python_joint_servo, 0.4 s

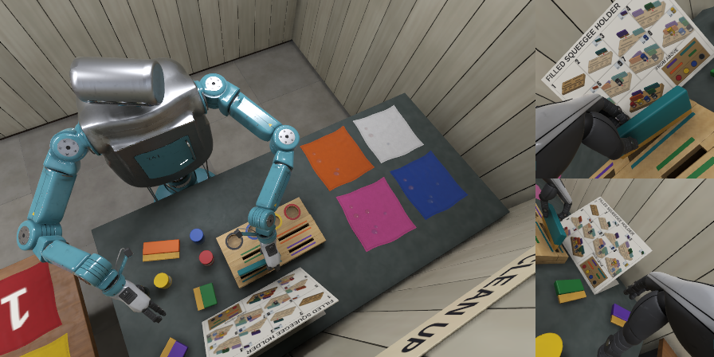R joints 53 47 -38 106 50 -67 21, 579 -236 973, 16 7 -99, 93 33 17, 95, tips 15 -8 124, 21 101 126, 4 103 126. L joints 86 33 -89 82 51 -61 58, 634 167 910, -1 -1 -100, -100 2 1, 14, tips 16 -32 124, 24 -60 126, 4 -62 125. Torso joints 294. Base. Camera 761 25 2016, -34 24 -91, 48 88 6
right.servo_j([0.932, 0.828, -0.666, 1.852, 0.866, -1.172, 0.370])
right.gripper.move(0.095)
right.move_thumb(0.015, -0.008, 0.124)
right.move_index(0.021, 0.101, 0.126)
right.move_middle(0.004, 0.103, 0.126)
left.servo_j([1.509, 0.572, -1.549, 1.440, 0.889, -1.073, 1.016])
left.gripper.move(0.014)
left.move_thumb(0.016, -0.032, 0.124)
left.move_index(0.024, -0.060, 0.126)
left.move_middle(0.004, -0.062, 0.125)
torso.move(0.294)
base.move(0.000, 0.000, 0.000)

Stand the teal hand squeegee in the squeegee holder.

right.servo_j([0.932, 0.828, -0.666, 1.853, 0.866, -1.173, 0.372])
right.move_thumb(0.015, -0.009, 0.124)
right.move_index(0.021, 0.102, 0.126)
left.servo_j([1.495, 0.583, -1.539, 1.444, 0.881, -1.060, 1.045])
left.gripper.move(0.000)
left.move_thumb(0.020, -0.066, 0.108)
left.move_index(0.020, -0.037, 0.116)
left.move_middle(0.004, -0.051, 0.121)
